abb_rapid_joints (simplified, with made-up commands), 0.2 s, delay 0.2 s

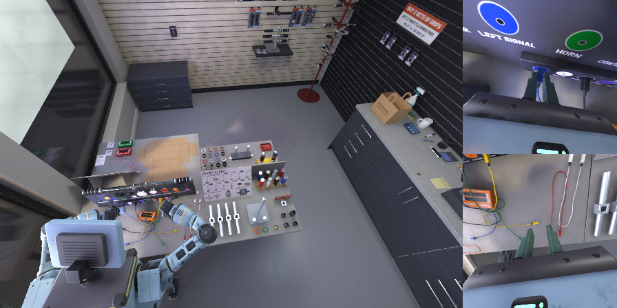R joints 131 67 -111 124 -87 81 -129, 408 -307 244, 10 2 -100, 9 -100 -1, 26. L joints 108 24 -126 91 -140 49 -81, 603 149 55, 61 1 -79, 0 -100 -1, 12. Torso joints 466. Base. Camera -70 -601 1642, 56 -11 -82, -15 -99 3
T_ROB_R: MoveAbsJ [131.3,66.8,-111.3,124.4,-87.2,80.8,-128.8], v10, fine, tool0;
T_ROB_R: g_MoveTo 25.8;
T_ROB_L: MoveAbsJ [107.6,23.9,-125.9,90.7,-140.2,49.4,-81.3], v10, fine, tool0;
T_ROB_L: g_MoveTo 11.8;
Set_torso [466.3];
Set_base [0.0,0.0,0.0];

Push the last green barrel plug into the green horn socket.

T_ROB_R: MoveAbsJ [129.9,60.6,-113.9,134.2,-99.0,81.4,-79.0], v200, fine, tool0;
T_ROB_L: MoveAbsJ [107.9,24.8,-125.6,92.5,-141.8,50.3,-80.0], v40, fine, tool0;
T_ROB_L: g_MoveTo 25.8;
Set_base [0.2,0.0,0.0];
